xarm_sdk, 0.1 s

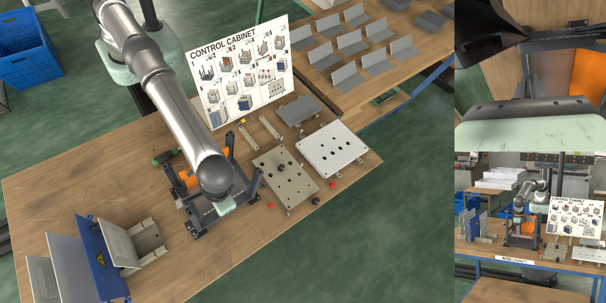R 776 -2 102, 0 0 -100, -100 -1 0, 14. Base. Camera 935 -80 750, -40 26 -88, 52 85 2
arm.set_servo_cartesian([775.6, -1.8, 102.2, -179.8, 0.2, -89.5])
arm.set_gripper_position(109)
base.move(0.0, 0.0, 0.0)

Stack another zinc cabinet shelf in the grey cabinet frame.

arm.set_servo_cartesian([769.8, -1.7, 138.2, -179.9, 0.2, -89.5])
base.move(0.0, -0.2, 0.0)
